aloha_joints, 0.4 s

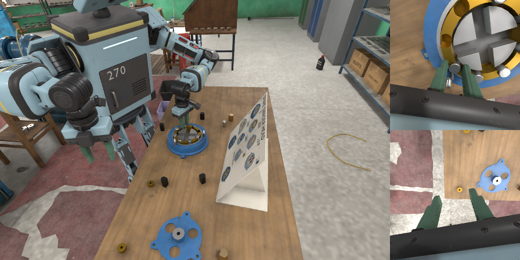R joints 124 59 -114 96 -77 88 -101, 460 -376 316, 0 0 -100, 70 71 0, 51. L joints 65 35 -87 118 59 -88 83, 314 115 66, -1 0 -100, 0 -100 0, 26. Torso joints 515. Base. Camera 971 -531 745, -53 58 -62, 77 63 -6
[1.141, 0.603, -1.525, 2.051, 1.034, -1.537, 1.446, 0.23, 2.167, 1.024, -1.991, 1.670, -1.346, 1.528, -1.768, 0.46, 0.515, 0.000, 0.000, 0.000]

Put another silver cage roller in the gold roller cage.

[1.166, 0.609, -1.500, 2.084, 1.071, -1.573, 1.459, 0.31, 2.167, 1.025, -1.991, 1.670, -1.346, 1.528, -1.769, 0.46, 0.515, 0.000, 0.000, 0.000]
